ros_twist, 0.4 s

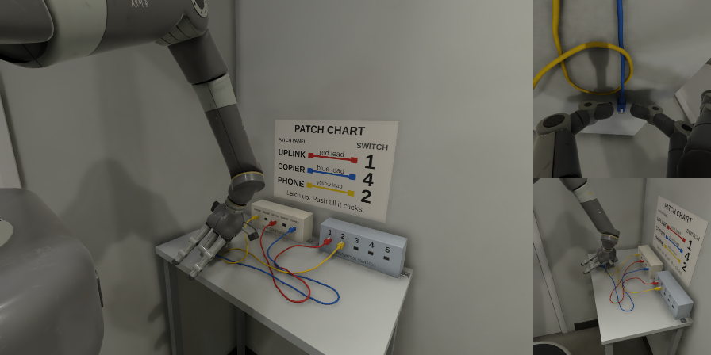R 550 323 18, -12 42 -90, -98 -19 4, 25, tips 0 -25 158, 30 124 157, 0 23 160, -30 125 157. Camera 126 -241 421, 75 62 -23, 64 -77 1

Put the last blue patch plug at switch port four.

twist: {linear: {x: 0.001, y: 0.000, z: -0.009}, angular: {x: 0.00, y: 0.00, z: 0.00}}
gripper: {position: 0.023}
thumb: {thumb_x: 0.000, thumb_y: 0.006, thumb_z: 0.001}
index: {index_x: 0.000, index_y: 0.000, index_z: 0.000}
middle: {middle_x: 0.000, middle_y: -0.006, middle_z: 0.000}
ring: {ring_x: 0.000, ring_y: 0.000, ring_z: 0.000}
